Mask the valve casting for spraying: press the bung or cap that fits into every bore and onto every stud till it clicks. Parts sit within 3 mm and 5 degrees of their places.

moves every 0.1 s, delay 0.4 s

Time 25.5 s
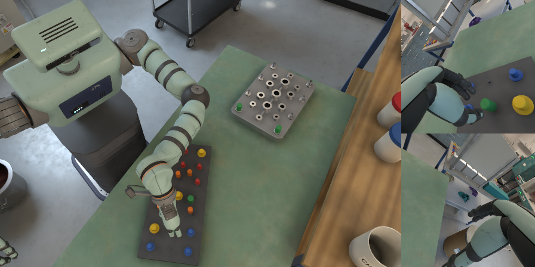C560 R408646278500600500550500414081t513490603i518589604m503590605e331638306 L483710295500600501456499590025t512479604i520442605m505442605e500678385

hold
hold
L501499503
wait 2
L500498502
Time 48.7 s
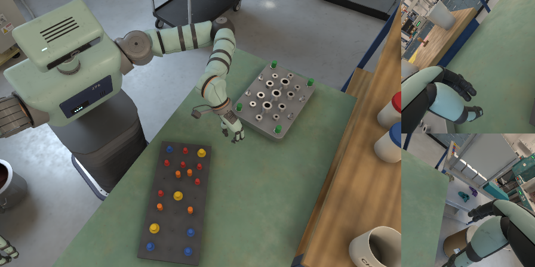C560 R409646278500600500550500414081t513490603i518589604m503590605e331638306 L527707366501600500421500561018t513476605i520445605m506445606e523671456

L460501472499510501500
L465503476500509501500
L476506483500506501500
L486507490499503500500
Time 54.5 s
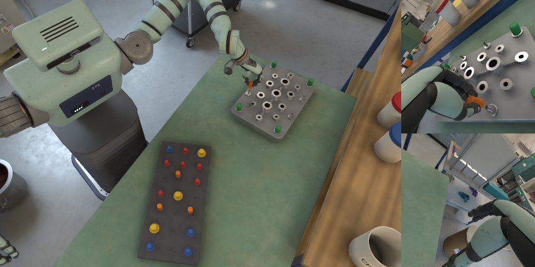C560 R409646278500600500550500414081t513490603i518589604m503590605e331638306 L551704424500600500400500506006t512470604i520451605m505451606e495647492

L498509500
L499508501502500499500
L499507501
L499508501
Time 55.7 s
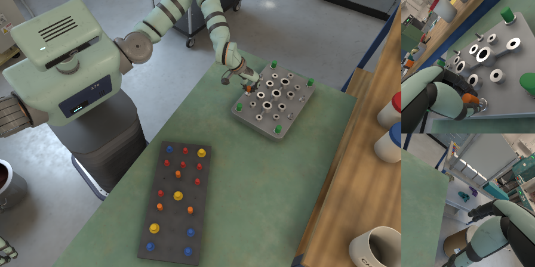C560 R408646278500600500550500414081t513490603i518589604m503590605e331638306 L551713423503600506400503506006t512470604i520451604m504453604e499649490

hold
hold
L500502500t504480490i499508497m500506497
L500504500t504479489
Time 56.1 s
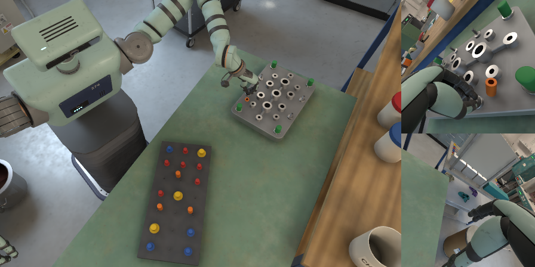C560 R408646279500600500550500414081t513490603i518589604m503590605e331638306 L550716424502600506400502506000t512464602i519454603m505458602e500649489

L501504500t504479489i498509497m499506497
L501505499t504479489
hold
hold
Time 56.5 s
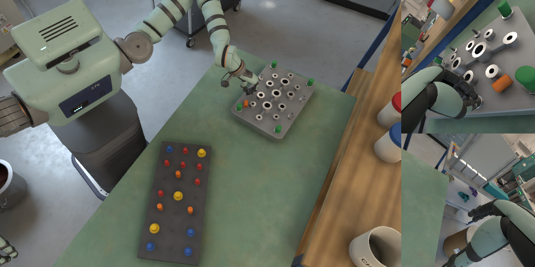C560 R408646279500600500550500414081t513490603i518589604m503590605e331638306 L550717424503600506400502506000t512463602i520454603m505459602e500649489

hold
L502503501t504478488i499507496m500506497
L502504501t504476487i499508496
L503505501t504476486m500507497
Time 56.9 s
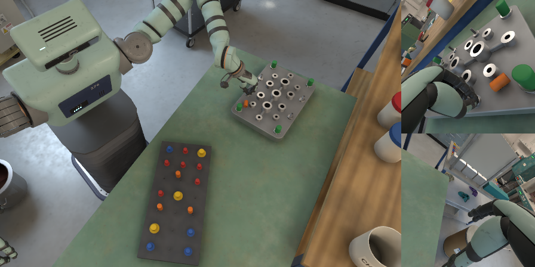C560 R408646278500600500550500414081t513490603i518589604m503590605e331638306 L550717423502600506400502506000t512462602i518457603m504461601e500650489

hold
Lt504476486m500507496
L503506499i497509496
hold
Lm500507496
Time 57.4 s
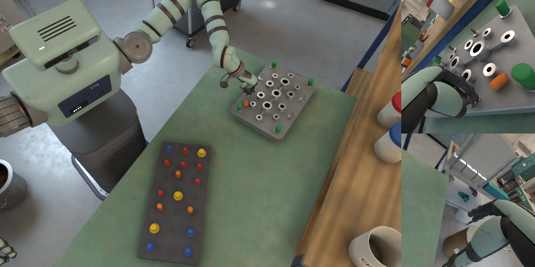C560 R408646278500600500550500414081t513490603i518589604m503590605e331638306 L550717424503600506400502506000t513461602i520458603m505461601e500650489

Lt503481490i498507497m500505497
L503503501t501493497i500502499m500502499
L503500501t500501500i500499500m500499500
L503499500i500498500m499498500
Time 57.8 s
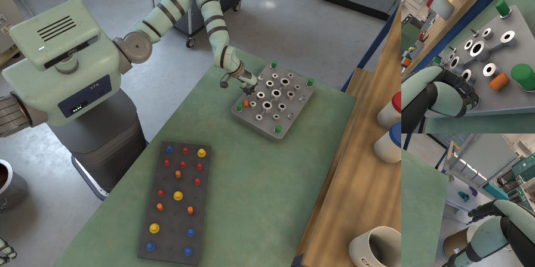C560 R408646278500600500550500414081t513490603i518589604m503590605e332638306 L550717423503600506400502506000t512461602i519458603m504462601e501650489

Lt500501500i500498500m500497500
L501497500t500501499i500497500m500496500
L501495501t500506500i501493501m500490502
L501489500t499514501i502485502m500482504e500503502
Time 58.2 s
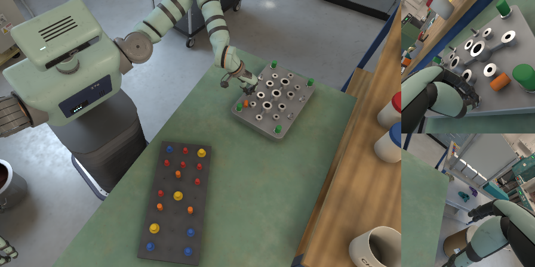C560 R409646278500600500550500414081t513490603i518589604m503590605e332638306 L550717424502600506400502506000t513463602i520457603m504462601e500650489

L500482500t499516502i501483502m501479504
L499475500t500511502i500490502m502483503
L499470501t500504501i499499500m501495501
L499474501i499503500m501502500
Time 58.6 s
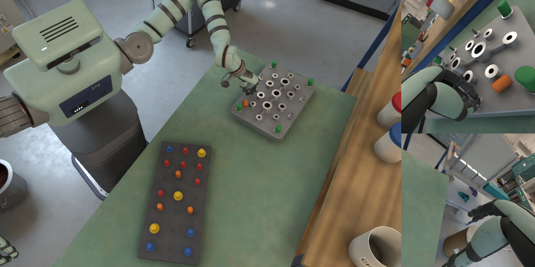C560 R409646278500600500550500414081t513490603i518589604m503590605e331638306 L550717424502600506400502506000t513466602i520454603m504459601e500649489

L499483501m500504500
L500491500
hold
hold
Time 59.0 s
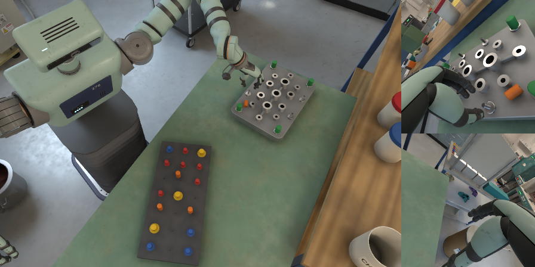C560 R409646279500600500550500414081t513490603i518589604m503590605e331638306 L551706423502600506400502506027t512480604i520441605m505439605e498648491

hold
hold
Lt500503501i499495501m500503498
L499499501t500513502i498485502m499514489
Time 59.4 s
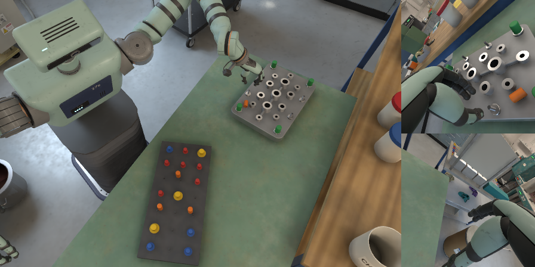C560 R409646279500600500550500414081t513490603i518589604m503590605e331638306 L551703423502600506400502506024t512479604i520443605m505442605e497648491

Lt500523501i497475501m499521472
Lt501527498i496474498m500516467
Lt501521497i495482497m501508473
Lt500512497m501501483
Li497497499
Lm500500495
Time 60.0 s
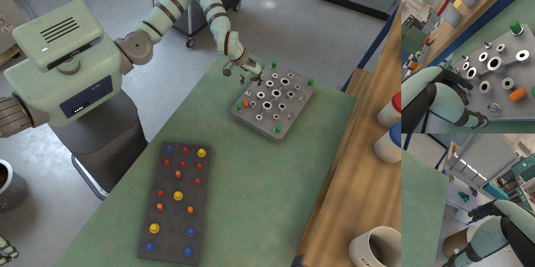C560 R409646278500600500550500414081t513490603i518589604m503590605e331638306 L551703424502600506400502506040t512494606i518423607m504460587e497648491

hold
L499498499t500492502i500502501
L497495493t500487501i500508501
L496493487500501500500t500484501i500511501
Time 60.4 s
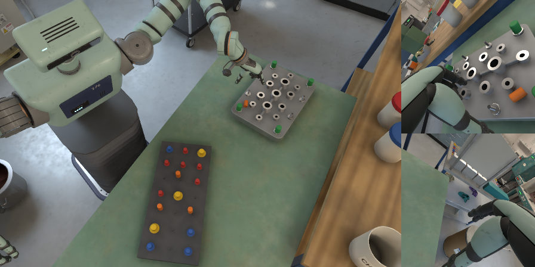C560 R409646278500600500550500414081t513490603i518589604m503590605e331638306 L551703424502600506400502506060t513510603i513412604m505463564e497648491

L496493486500506500500t500488500i500512501
L496494488499511500500t500489500i500508499
L497496492499515501500t500494500i500509499
L498496496499517501500t500494500i500510500
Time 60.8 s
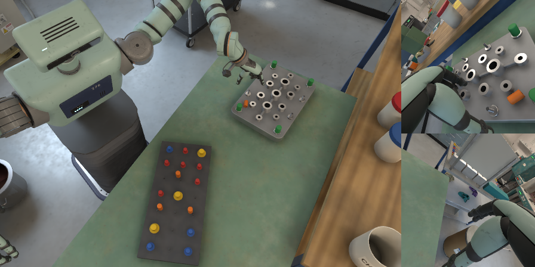C560 R409646279500600500550500414081t513490603i518589604m503590605e331638306 L550702421502600506400502506049t513502605i513416606m505463562e498648491

L498496497499518500500t500491499i500507500
L498497497499518500500t500499500i500501500
L499498496500518501500t500497500i500505500
L499499496500518501500t501486497i501519496m500500498
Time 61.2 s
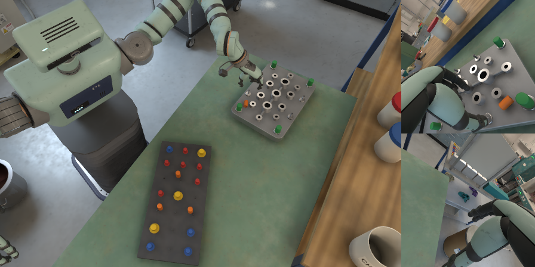C560 R409646278500600500550500414081t513490603i518589604m503590605e331638306 L549700417502600505402501521033t513490605i513427605m505463562e499649490

L498499496499518501500t500495500i500506500m500501500
L498499497499517501500t500503500i500496500
L498500497499517501500m500500501
L498501497499518500500
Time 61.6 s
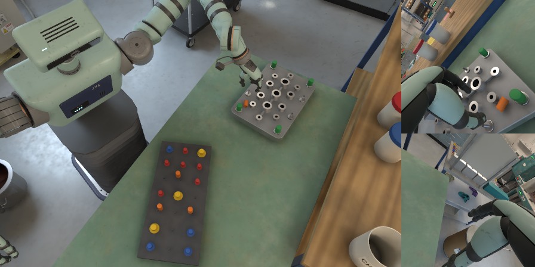C560 R409646278500600500550500414081t513490603i518589604m503590605e331638306 L549700414503600504413500550024t513485604i513435605m505463562e496648492

L498502498500518500500
L499502498500518501500
L499502498499518501500
L499502499499518501500
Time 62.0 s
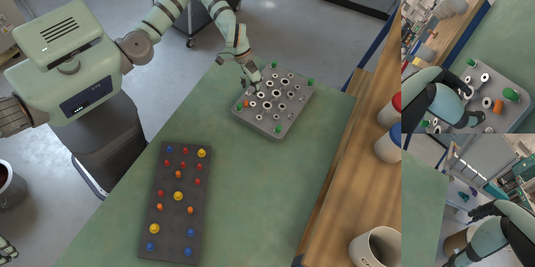C560 R409646279500600500550500414081t513490603i518589604m503590605e331638306 L548700413502600503430500571022t513485604i513436605m505464562e496648493

L499503499500518501500
L499503499500518500500
L498503500500517500500
L498503500500517501500
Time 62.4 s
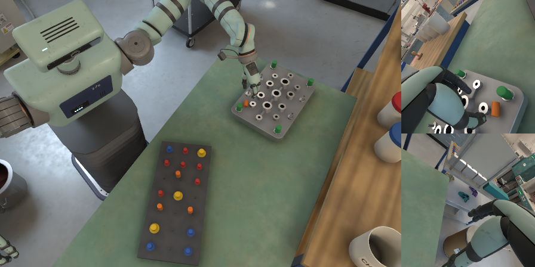C560 R409646278500600500550500414081t513490603i518589604m503590605e331638306 L548702411502600501452500588024t513486604i513435605m505463562e497650493

L499503500500518501500
L500503500499518501500
L500503501499518500500
L499504500500517500500
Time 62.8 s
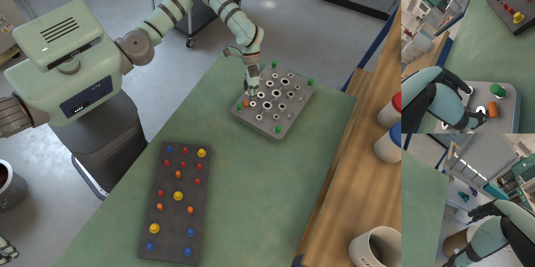C560 R409646278500600500550500414081t513490603i518589604m503590605e331638306 L548704411501600501478499597024t513486604i513435605m505463562e499652492

L499506500500511500500
L499508501500505500500
L499505501
hold
